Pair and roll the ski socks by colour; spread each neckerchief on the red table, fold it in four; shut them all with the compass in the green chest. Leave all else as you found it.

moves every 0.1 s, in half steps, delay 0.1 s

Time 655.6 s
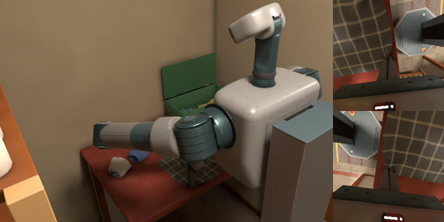C530 R555745533498600502441497581005e617652584 L511745500498600502552502415004e433655480

L500502500
hold
hold
R500498500502500500506
R500494498502500500510e495492503
R503490497
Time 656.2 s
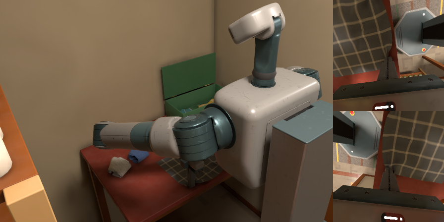C530 R555745533498600502441497581005e617652584 L511745500498600502552502415002e433655480

R503484497500500500511
R503482495
R504480493500500500513
R506482489
R506482489500500500509
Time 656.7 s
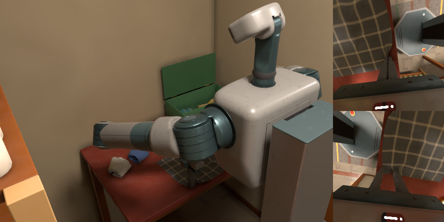C530 R555742532498600502441497581035e617650584 L511745500498600502552502415002e433655480

R506484489
R504484491
R504490493
hold
hold
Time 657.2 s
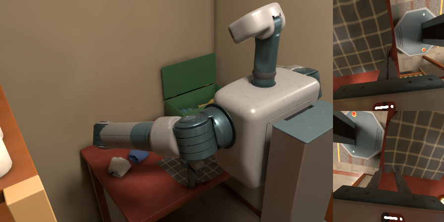C530 R556739531498600502441497581044e618649584 L511745500498600502552502415002e433655480

R500498498
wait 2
R499502496
R500506492
R500512490500500502500
R501514488
R501514488498500502500
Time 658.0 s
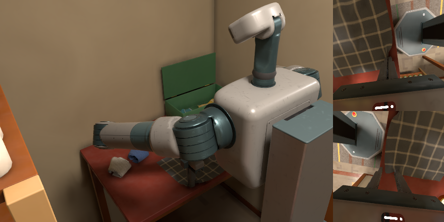C530 R556740530498600502441497581044e617650584 L511745500498600502552502415002e433655480

R500514490
R499514494
R499516496
R500516498
R500514498
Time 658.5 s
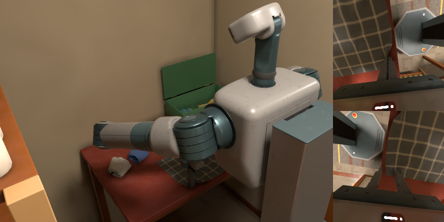C530 R556743528497600501441498581044e618653583 L511745500498600502552502415002e433655480

hold
hold
hold
R498500502500500500497
R497500503500500500495
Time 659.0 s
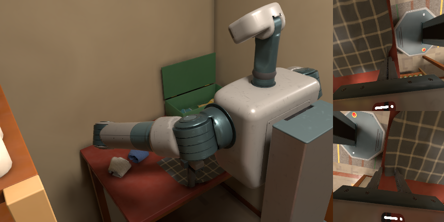C530 R556745528497600501441498581044e618654583 L511745500498600502552502415002e433655480

R494500507
R494500507500500500494
R494500507
R494500507500500500493
hold
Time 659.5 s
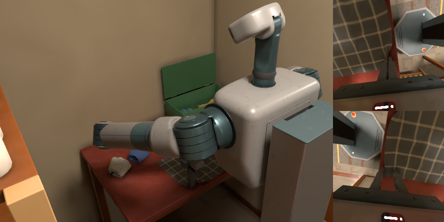C530 R556745530497600501441498581033e618653583 L511745500498600502552502415002e433655480

R497502505500500500495
R497502503
R497502505500500500494e497492503
R495502505
R495502505500500500495
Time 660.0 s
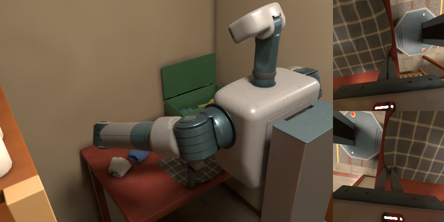C530 R555745531497600501441498581015e617653583 L511745500498600502552502415002e433655480

R495502505
R497502503500500500497
R497502503
hold
hold
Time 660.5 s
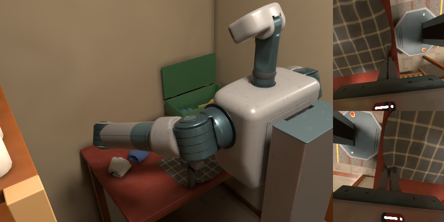C530 R554745532498600501441498581008e617652584 L511745500498600502552502415002e433655480

hold
hold
hold
hold
hold
R500502500
hold
hold
hold
hold
hold
hold
hold
R500502500
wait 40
R498486502498500500500 L498488500498498498500
R497472503497500497500 L497472503495498495500
R495456505493500496500 L495456505493500494500
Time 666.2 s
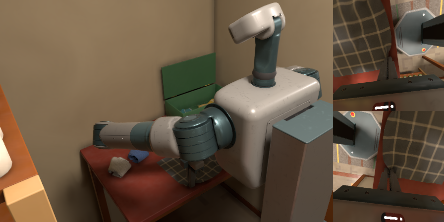C530 R554744533498600500441498581008e617651584 L511744500499600501553502415002e433654480

R495448505493500494500 L494448507491500494500
R492446509491500494500 L492448510489500494500
R489448514491500494500 L488448516489500494500e483450502
R483452521491500494500 L483450523490500492500e482450498
R480454526491500494500 L478454528490500492500e482452496
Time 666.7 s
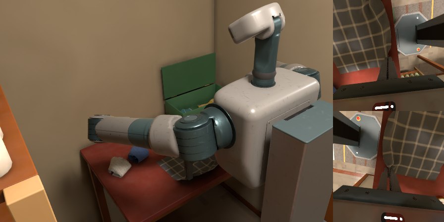C530 R552735535501600495441504581008e617644586 L510735502503600495553495415002e430647480

R477458530491500494500 L475458531488500491500e483456494
R474462533491500494500 L472464535487500493500
R474468535491500494500e486464507 L471468539488500491500
R471472539489500494500 L468472542488500491500
R468476542489500494500 L466476546488500491500
